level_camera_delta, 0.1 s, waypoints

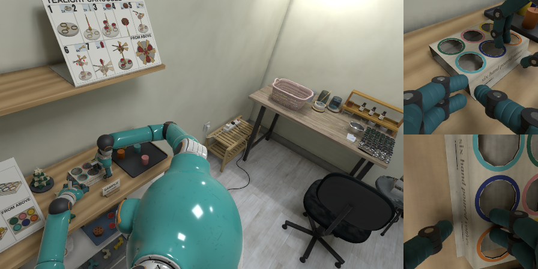R -324 975 876, -18 97 16, -76 -24 60, 38, tips 0 -28 146, 12 27 146, -12 27 146. L -387 952 758, -11 51 85, 99 -1 13, 6, tips 0 12 145, 12 -11 147, -12 -11 147. Base. Camera 1807, 11 60 79, 98 -17 0

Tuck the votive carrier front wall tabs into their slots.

R501485499499500499518t500492499i500510500m500511500 L500499500500500500501t500500500i500500501m500499500 B500500500
